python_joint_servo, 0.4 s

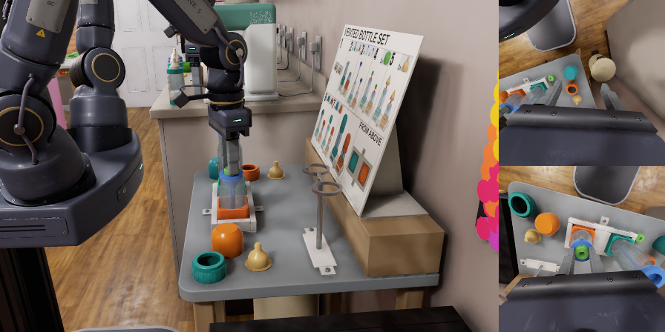R joints -26 33 -6 113 -22 43 17, 398 -87 133, 1 0 -100, -36 93 0, 26. L joints 40 1 45 122 -24 61 -4, 326 243 231, 0 0 -100, 34 94 0, 75. Torso joints 537. Base. Camera 440 -873 432, 0 93 -36, 100 -1 -3
right.servo_j([-0.458, 0.582, -0.113, 1.966, -0.391, 0.756, 0.297])
right.gripper.move(0.026)
left.servo_j([0.703, 0.013, 0.779, 2.129, -0.411, 1.071, -0.064])
left.gripper.move(0.075)
torso.move(0.537)
base.move(0.000, 0.000, 0.000)

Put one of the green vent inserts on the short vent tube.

right.servo_j([-0.459, 0.580, -0.113, 1.966, -0.391, 0.759, 0.298])
right.gripper.move(0.048)
left.servo_j([0.703, 0.010, 0.779, 2.129, -0.408, 1.072, -0.066])
